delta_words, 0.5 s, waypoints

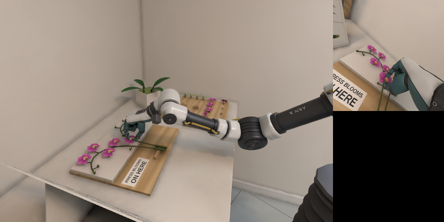R -131 441 615, -23 97 3, -96 -23 17, 4, tips 16 33 124, 16 60 126, 7 44 69, -10 41 61, -21 40 55. Base. Camera 1333, 1 46 89, 100 -2 0

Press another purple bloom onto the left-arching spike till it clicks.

R left 2 down 23 near 2 tipleft 1 close 4t500503500i500495498m500500501r500500500l500500500
